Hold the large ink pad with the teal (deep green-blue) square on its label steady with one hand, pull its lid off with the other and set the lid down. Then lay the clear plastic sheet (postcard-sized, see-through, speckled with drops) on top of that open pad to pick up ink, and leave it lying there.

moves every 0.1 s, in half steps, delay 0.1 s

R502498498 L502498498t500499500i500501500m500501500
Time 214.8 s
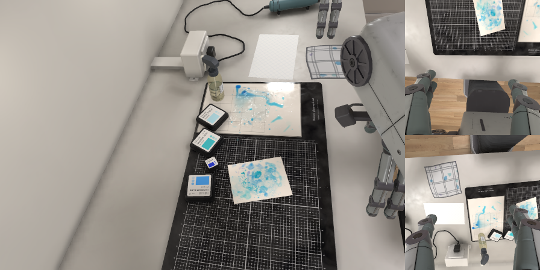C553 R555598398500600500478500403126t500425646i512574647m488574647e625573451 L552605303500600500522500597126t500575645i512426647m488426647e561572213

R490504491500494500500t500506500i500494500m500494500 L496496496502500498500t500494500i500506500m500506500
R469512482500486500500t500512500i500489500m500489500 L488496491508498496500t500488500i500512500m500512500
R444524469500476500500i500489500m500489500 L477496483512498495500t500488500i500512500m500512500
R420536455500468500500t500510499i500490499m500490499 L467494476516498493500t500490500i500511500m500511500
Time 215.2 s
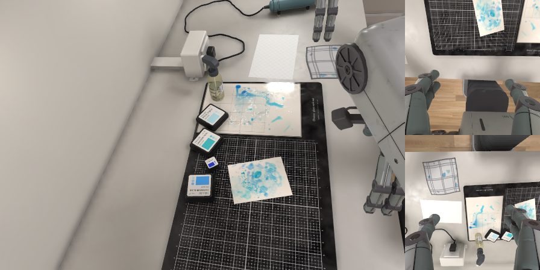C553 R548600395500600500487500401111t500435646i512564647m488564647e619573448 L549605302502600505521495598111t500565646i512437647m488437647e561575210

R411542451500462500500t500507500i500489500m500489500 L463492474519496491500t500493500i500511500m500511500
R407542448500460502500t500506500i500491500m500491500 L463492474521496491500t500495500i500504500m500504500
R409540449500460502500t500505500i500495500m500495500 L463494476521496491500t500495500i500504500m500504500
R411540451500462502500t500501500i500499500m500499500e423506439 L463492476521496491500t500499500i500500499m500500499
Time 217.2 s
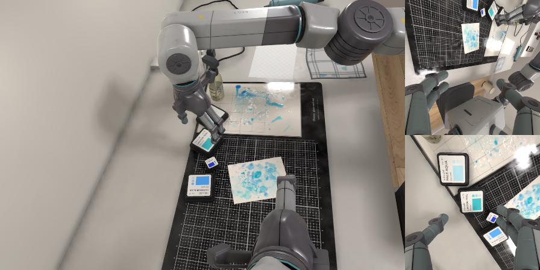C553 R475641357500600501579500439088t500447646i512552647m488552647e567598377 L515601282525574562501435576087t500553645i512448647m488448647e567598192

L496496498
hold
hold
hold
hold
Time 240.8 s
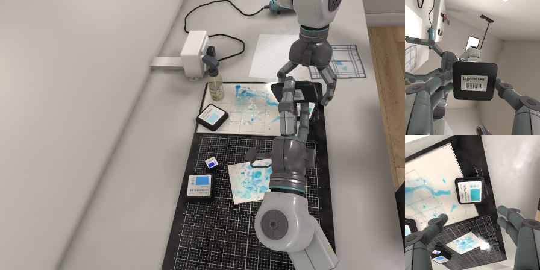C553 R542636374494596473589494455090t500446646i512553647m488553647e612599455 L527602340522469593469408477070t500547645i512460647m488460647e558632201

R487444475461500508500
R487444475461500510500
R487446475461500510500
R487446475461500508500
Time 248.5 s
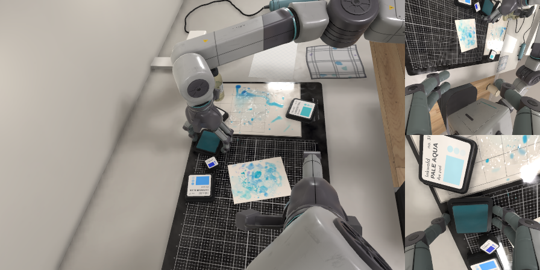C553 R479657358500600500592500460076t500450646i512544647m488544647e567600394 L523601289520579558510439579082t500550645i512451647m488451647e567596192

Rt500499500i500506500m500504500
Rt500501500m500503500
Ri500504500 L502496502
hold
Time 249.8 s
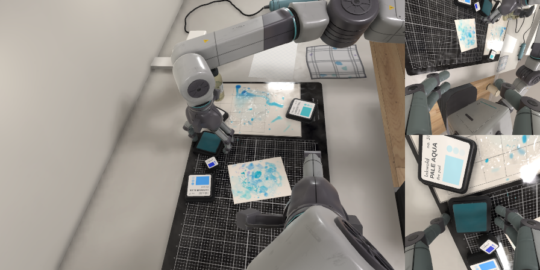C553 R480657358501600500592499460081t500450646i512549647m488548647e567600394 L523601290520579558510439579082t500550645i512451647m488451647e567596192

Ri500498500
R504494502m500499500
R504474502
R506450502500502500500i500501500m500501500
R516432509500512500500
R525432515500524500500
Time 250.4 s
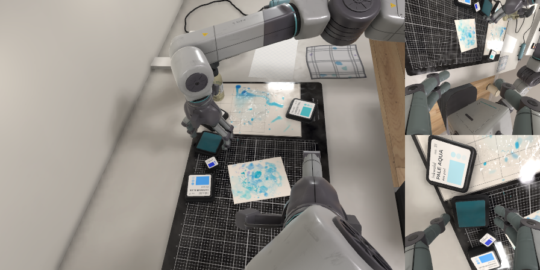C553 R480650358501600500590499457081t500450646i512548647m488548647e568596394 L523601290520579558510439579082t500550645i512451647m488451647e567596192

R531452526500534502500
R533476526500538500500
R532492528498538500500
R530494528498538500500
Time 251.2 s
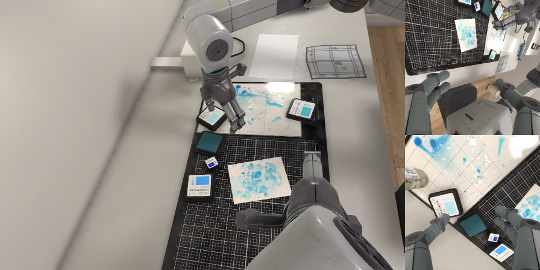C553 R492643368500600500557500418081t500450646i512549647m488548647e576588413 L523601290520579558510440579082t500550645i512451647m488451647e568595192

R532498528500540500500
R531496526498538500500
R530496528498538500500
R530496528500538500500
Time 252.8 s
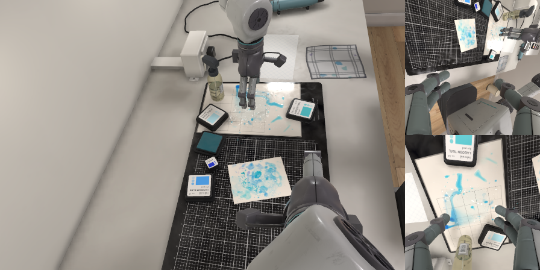C553 R512643386500600499466499406081t500450646i512549647m488548647e593583436 L523601290520579558510439579082t500550645i512451647m488451647e568596192

hold
R502498500
hold
hold
R502498502
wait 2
R502512502e494502492
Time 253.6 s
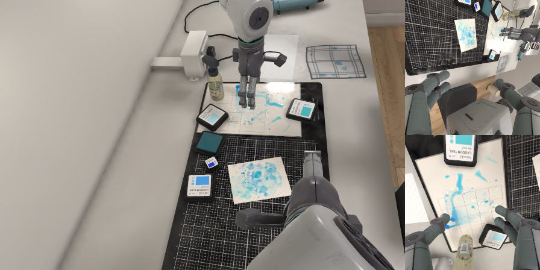C553 R512643386500600499467499406081t500450646i512549647m488548647e593583436 L523601290520579558510439579082t500550645i512451647m488451647e568596192

R500528502e488508495
R498542502
R498552502
R498548502500502500500
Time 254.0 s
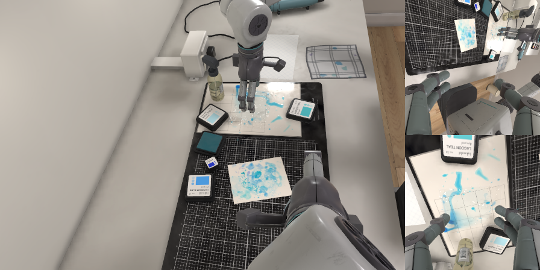C553 R511649387500600499467499406081t500450646i512549647m488548647e592586436 L523601290520579558510439579082t500550645i512451647m488451647e568595191

R500538500
R502524500
R504520500
R502512502
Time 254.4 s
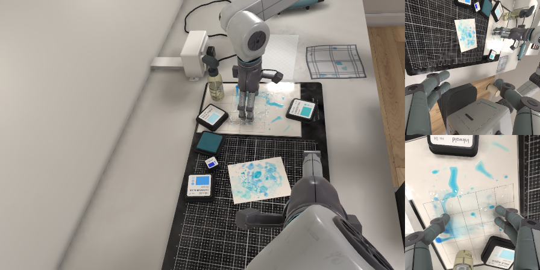C553 R511657387500600499466499406081t500450646i512549647m488548647e591588436 L523601290520579558510439579082t500550645i512451647m488451647e568595191

R502508502
Rm500501500
hold
hold
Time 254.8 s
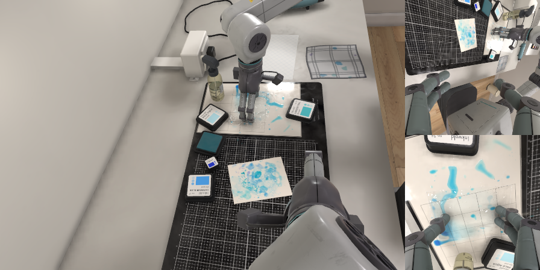C553 R511657387500600499466499406081t500450646i512549647m488548647e591588437 L523601290520579558510439579082t500550645i512451647m488451647e568595192

hold
Rt500503500i500498500m500498500
Rt500509500i500492500m500492500
Rt500512500i500488500m500488500
Rt500512500m500488500
Rt500501500i500499500m500499500
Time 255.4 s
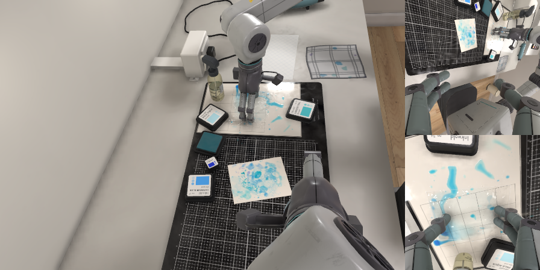C553 R510657387500600499466499406070t500455646i512543647m488542646e591589436 L523601290520579558510439579082t500550645i512451647m488451647e568596192

Rt500504500i500498500m500498500
Rt500510500i500493500m500494500
Rt500513499i500491500m500491500
R504506502i500490500
R504496502t500512498i500490499m500490499
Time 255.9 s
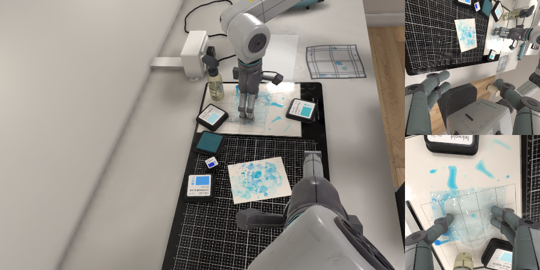C553 R510657387500600499466499406060t500461645i512539646m488538646e591588436 L523601290520579558510439579082t500550645i512451647m488451647e568596192

R504482502t500510499i500489499m500490499
R502460502t500510499i500490499m500490499
R502438500500498500500t500509499i500491499m500491499
R500424494500490500500t500508499i500492499m500491499
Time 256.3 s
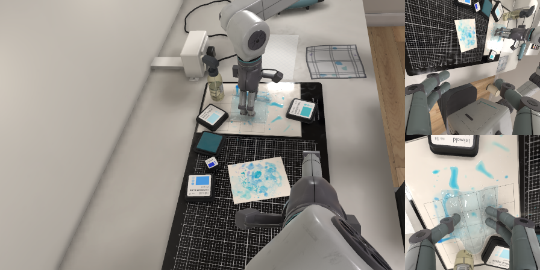C553 R510653387500600499466499406039t500472644i512529646m488529646e592586436 L523601290520579558510440579082t500550645i512451647m488451647e568596192

R496422492502482500500t500508499i500492499m500492499
R491442487502472500500m500493499
R489468483500464500500t500503500i500496500m500496500
R489486481500460500500t500500501i500498501
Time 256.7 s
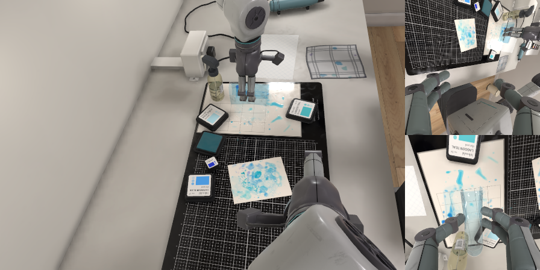C553 R509640385500600500481500402023t500480643i512521645m488520645e590583433 L523600290520579558510439579082t500550645i512451647m488451647e568595191

R489492483500460500500t500499501m500500501e479502477
R489496481500460500500t500499501i500500501e477504475
R487498483500462500500e479506475
R487498481500460502500t500499500
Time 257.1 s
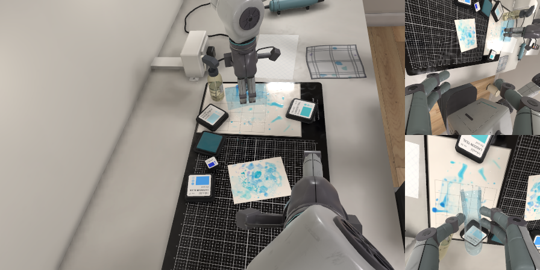C553 R506639381501600500509500400025t500478645i512521646m488521646e587583429 L523601290520579558510439579082t500550645i512451647m488451647e568596192

R489498483500460502500
R489498481500460500500t500499500
R487498483500460500500
R485498483500460500500
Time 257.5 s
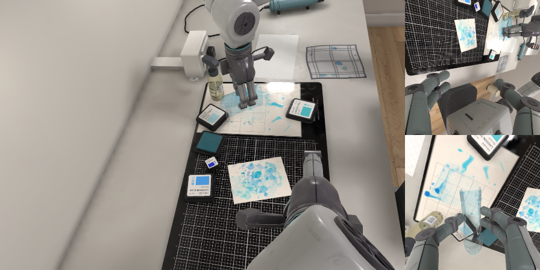C553 R503639377500600500537500407027t500477645i512521646m488521646e584584425 L523600290520579558510439579082t500550645i512451647m488451647e568596192

R485496483500462500500i500501500
R485498483500460500500m500500501
R485498485500460502500
R483498485500460502500
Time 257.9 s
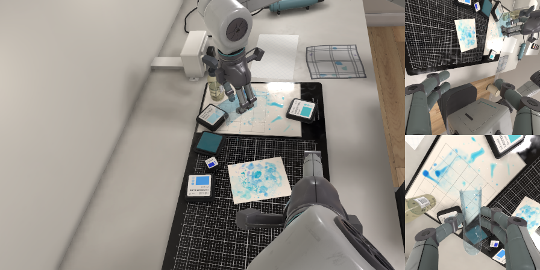C553 R499639373501600500561500421028t500477645i512522646m488521646e581585421 L523601290520579558510439579082t500550645i512451647m488451647e568596192

R479496485500460502500
R479498485500460500500
R477498485500460500500
R477498485500460500500
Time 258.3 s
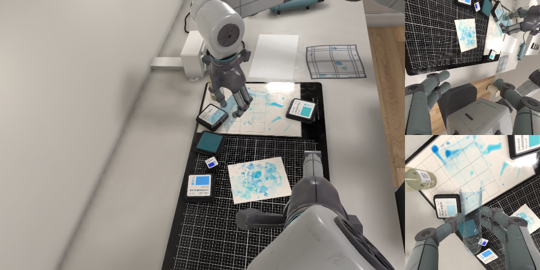C553 R495639370500600500581500442028t500477645i512522646m488522647e577587415 L523601290520579558510439579082t500550645i512451647m488451647e568596192

R475498486500460500500
R475498485500460502500
R475498485500460502500
R477496485500460502500
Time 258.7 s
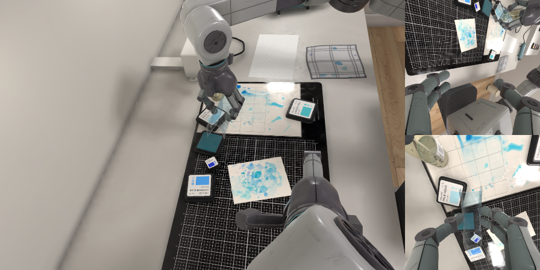C553 R489639367500600500594500467028t500477645i512522646m488522647e573589407 L523601290520579558510439579082t500550645i512451647m488451647e568596192

R477498487500460500500
R477498487500460500500
R477500487500462500500
R479502487500466502500
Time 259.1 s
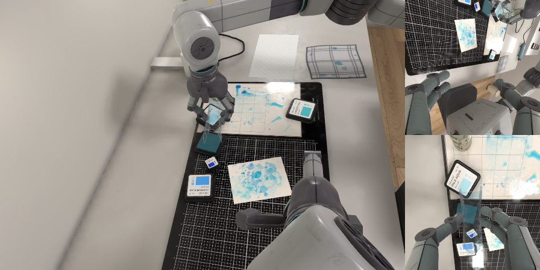C553 R483639363501600500600499495028t500477645i512522646m488522647e570592398 L523601290520579558510440579082t500550645i512451647m488451647e568596192

R484506491500470502500
R492516494500480502500
R498522498500490500500
R502516500500496500500
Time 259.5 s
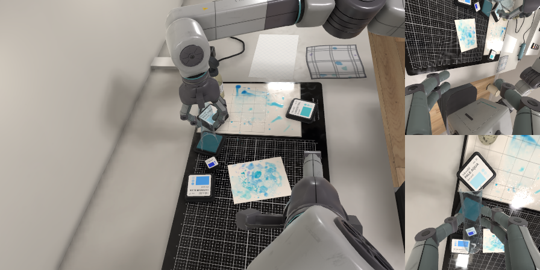C553 R479641361500600500599500513028t500477645i512522646m488522647e568595393 L523601290520579558510439579082t500550645i512451647m488451647e568596192

hold
hold
hold
hold
hold
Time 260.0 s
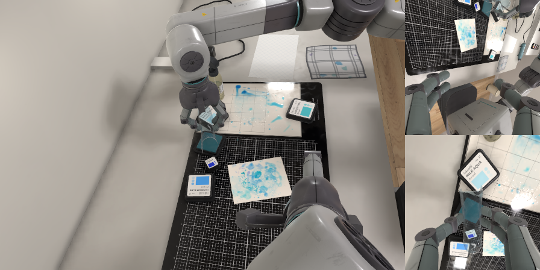C553 R479643361500600500599500514028t500477645i512522646m488522647e568595393 L523601290520579558510439579082t500550645i512451647m488451647e568596192

R508498502
hold
hold
hold
R504498500500498500500
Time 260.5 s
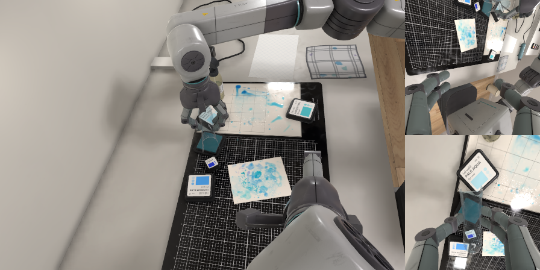C553 R479643361500600500599500514028t500477645i512522646m488522647e568595394 L523601290520579558510439579082t500550645i512451647m488451647e568596192

Rt500499500m500501499
Rt500494501i500506501m500506500
R506500502t500486501i500514501m500515500
Rt500486500i500514500m500515500
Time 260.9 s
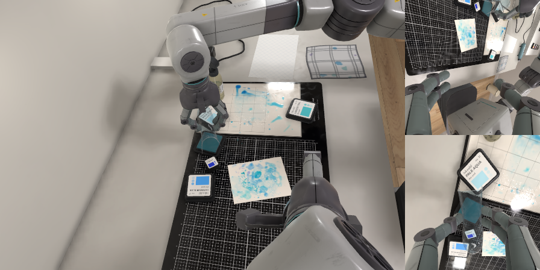C553 R479643361500600500599500515039t500471646i512527647m488527647e568595394 L523601290520579558510439579082t500550645i512451647m488451647e568596192

Rt500488500m500510500
Rt500492499
Rt500497500i500503500m500502500
Rt500497500i500505500m500505500
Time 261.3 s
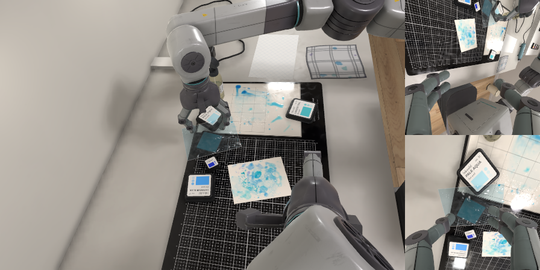C553 R479643361500600500599500515061t500458645i512537647m488537647e568595394 L523601290520579558510439579082t500550645i512451647m488451647e568596192

R504498500t500499500
hold
Rt500498500i500503500m500503500
R506498502t500496500i500504500m500504500
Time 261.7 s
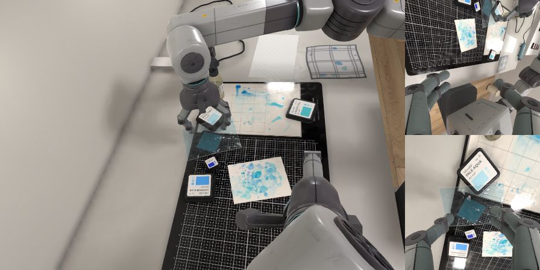C553 R479643361500600500599500515067t500457645i512541647m488541647e568595393 L523601290520579558510439579082t500550645i512451647m488451647e568596192

Ri500504500m500504500
hold
Rt500499500
hold
R504500502
hold
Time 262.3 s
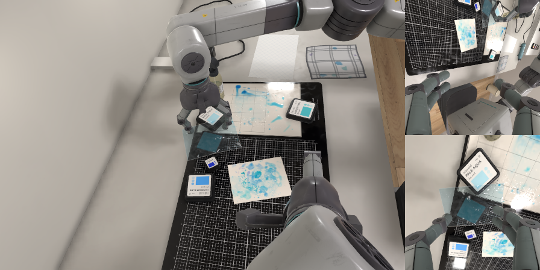C553 R479644361500600500599500515073t500454645i512545647m488545647e568595394 L523601290520579558510439579082t500550645i512451647m488451647e568596192

hold
hold
R506502500t500503500i500497500m500497500
R506508498t500509500i500492500m500492500
R506516496t500512500i500488500m500488500
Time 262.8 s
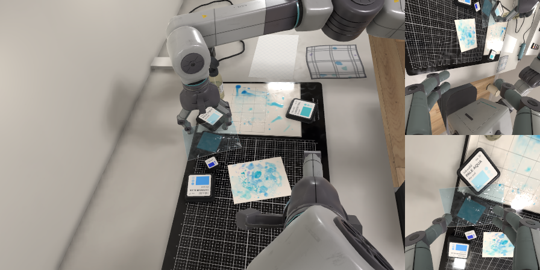C553 R479644361500600500599500515071t500455645i512544647m488544647e568596394 L523601290520579558510439579082t500550645i512451647m488451647e568596192

R506518496t500512500i500488500m500488500
R504520494t500504500i500497500m500497500
R504520494t500504499i500497499m500497499
R504520494t500502500i500498500m500497500
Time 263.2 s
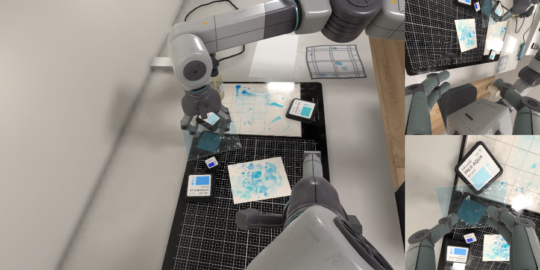C553 R479649360500600500599500515050t500466646i512533647m488533647e568597394 L523601290520579558510439579082t500550645i512451647m488451647e568596192

R506518496t500505500i500495500m500495500
R506514498500500502500
R504512498t500504500
R504508498t500501500m500498500
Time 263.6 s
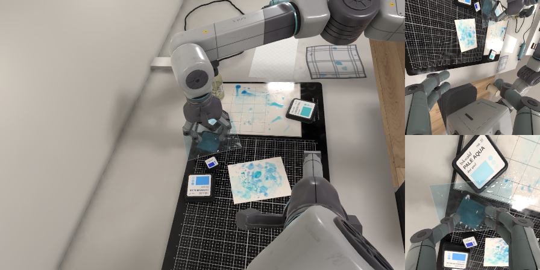C553 R480653359500600500599500515042t500471645i512529647m488529647e568599395 L523601290520579558510439579082t500550645i512451647m488451647e568596192

R504504498i500499500m500499500
R504502500
hold
hold
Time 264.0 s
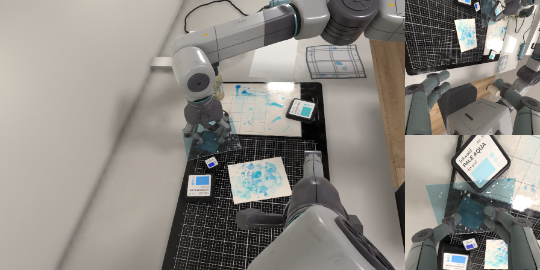C553 R480654358500600500599500515040t500471645i512528646m488528647e568599395 L523601290520579558510439579082t500550645i512451647m488451647e568596192

R504486502
R504466502t500496500i500502501m500503500
R506442502t500491500i500509500m500509500
R514426507t500486500i500514500m500514500
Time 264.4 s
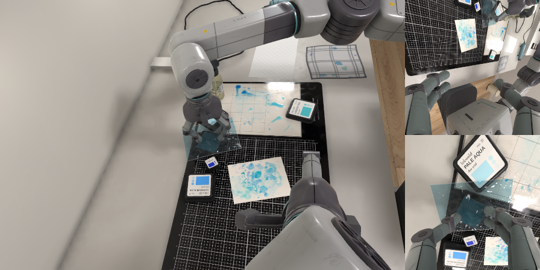C553 R479648358500600500599500515045t500468645i512530647m488531647e568597394 L523601290520579558510439579082t500550645i512451647m488451647e567596192

R535420522t500483500i500518500m500517500
R554420541t500482500i500519500m500519500e527452560
R571426556t500482500i500518500m500518500
R577436559t500488500
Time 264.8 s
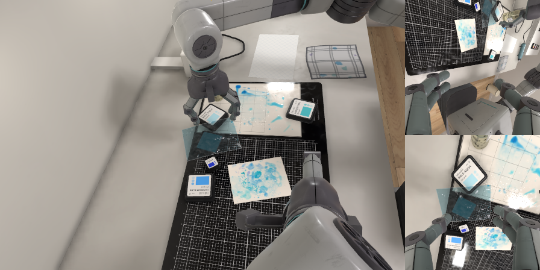C553 R489633365499600500599501515087t500448646i512551647m488551647e574586406 L523600290520579558510439579082t500550645i512451647m488451647e568595192

R581444561
R579444559
R571446554
R561454546
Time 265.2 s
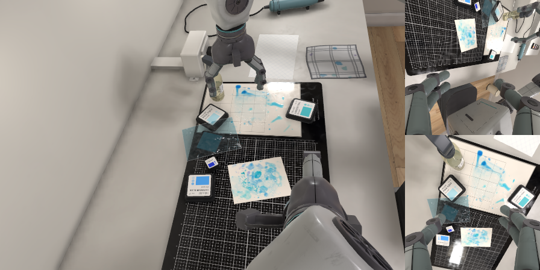C553 R504622377499600500599501515099t500441646i512558647m488558647e585580424 L523601290520579558510439579082t500550645i512451647m488451647e568595191

R546466535
R533476524
R519486513
hold
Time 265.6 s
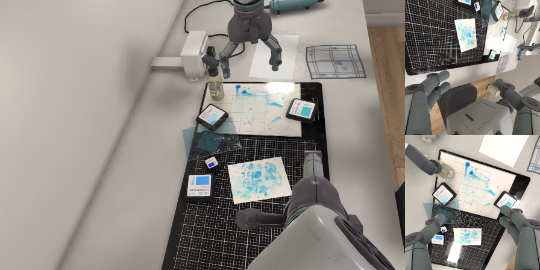C553 R511617382499600500599501515099t500441646i512558647m488558647e591579430 L523601290520579558510439579082t500550645i512451647m488451647e568595191

hold
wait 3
R500498500
hold
hold
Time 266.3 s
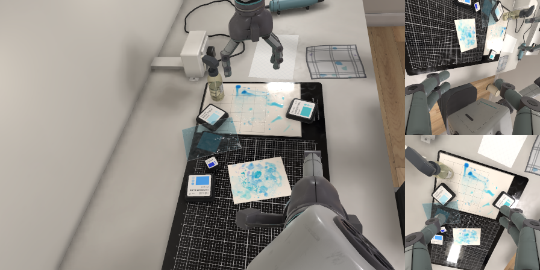C553 R511617382500600500599500515099t500441646i512558647m488558647e590579430 L523601290520579558510439579082t500550645i512451647m488451647e568595191

hold
hold
hold
hold
